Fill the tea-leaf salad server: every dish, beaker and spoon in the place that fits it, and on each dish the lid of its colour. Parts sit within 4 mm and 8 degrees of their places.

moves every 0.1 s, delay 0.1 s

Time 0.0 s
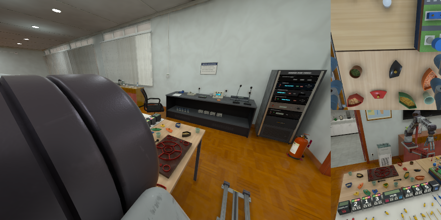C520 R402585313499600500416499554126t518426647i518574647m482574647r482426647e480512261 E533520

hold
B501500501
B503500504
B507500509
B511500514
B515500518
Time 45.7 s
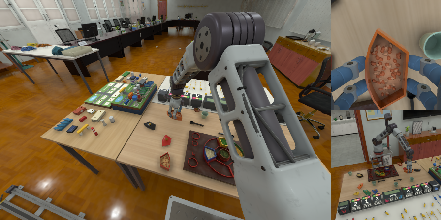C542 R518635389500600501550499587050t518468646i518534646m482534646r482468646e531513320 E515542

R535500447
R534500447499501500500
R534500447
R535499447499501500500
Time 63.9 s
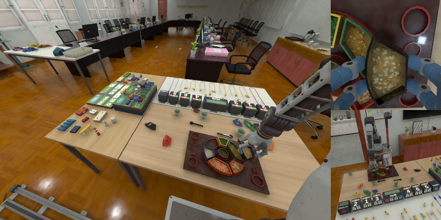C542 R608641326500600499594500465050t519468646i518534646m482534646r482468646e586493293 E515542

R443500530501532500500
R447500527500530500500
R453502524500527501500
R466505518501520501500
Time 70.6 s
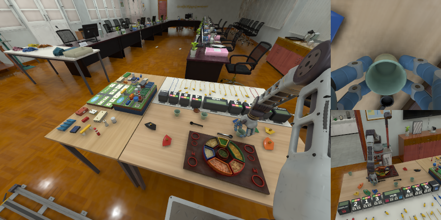C542 R632657367500600500524500403033t519476646i518524646m482524646r482476646e599523314 E515542

R498486483500502500500
R498477468500503500500i500490497m500490497
R497473454500505500500
R496479447500506500500
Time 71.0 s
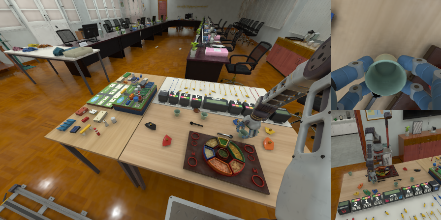C542 R631651360500600500521500402031t519476646i518524646m482523646r482476646e598516309 E515542

R496491449499505500500
R497501462499504500500
R498506477
R499505489
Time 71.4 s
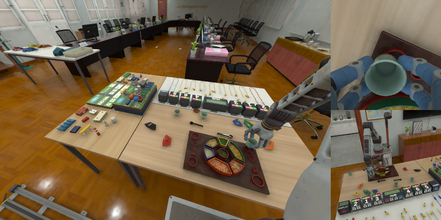C542 R629647338500600500513500401031t519476646i518524646m482523646r482476646e599504298 E515542

hold
R500500500
hold
hold
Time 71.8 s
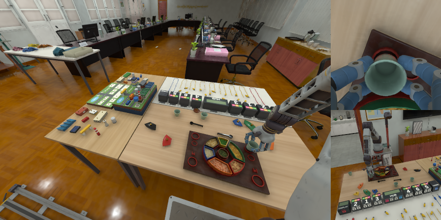C542 R629647337500600500513500401031t519476646i518524646m482523646r482476646e599504298 E515542

R500501500
R501503500
R501506500
R500508500
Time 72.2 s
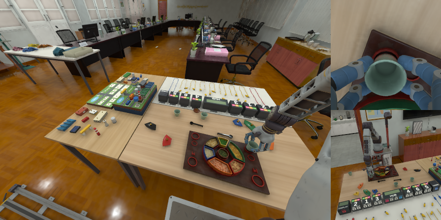C542 R629648337500600500513500401031t519476646i518524646m482523646r482476646e599505299 E515542

R500508500
R500507500
hold
hold
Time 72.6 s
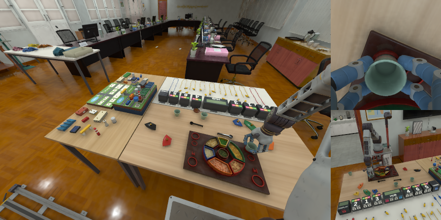C542 R629652337500600500513500401031t519476646i518524646m482523646r482476646e600507300 E515542

hold
hold
R500501500t500504499i500495499m500495499r500505499
Rt499500500i500499500m500499500r500501500
Rt500499500i500501500m500501500r500499500
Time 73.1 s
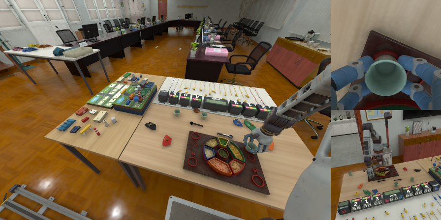C542 R629652337500600500513500401032t519476646i518524646m482524646r482476646e600507300 E515542

Rt500499500
Rt500499500i500501500m500501500r500499500
R500500500t500499500i500501500m500501500r500499500
R500494500t500495500i500505500m500505500r500495500
R500487500t500491500i500511500m500509500r500489500
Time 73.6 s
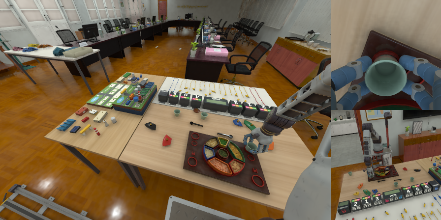C542 R629651337500600500513500401038t519473646i518527646m482526646r482474646e600507300 E515542

R500480500i500509500r500491500
R501478498500501501500m500506500
R507483492500504500500m500503501r500498501
R515493483500507500500
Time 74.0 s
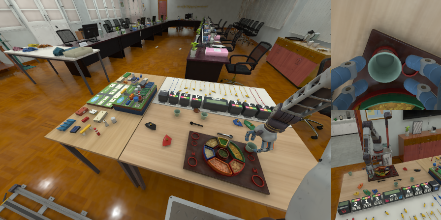C542 R630643336500600500512500401053t519466646i518535646m482534646r482465646e598502297 E515542

R525499471500512500500t500499501
R534500460500516500500
R539500454500518500500
R541500452500519500500
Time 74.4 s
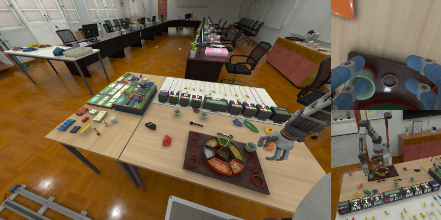C542 R642642322500600500493500400055t519464647i518535646m482535647r482465647e604500289 E515542

R541500452500519500500
R541500452500519500500
R541500451499519500500
R541500451499519500500
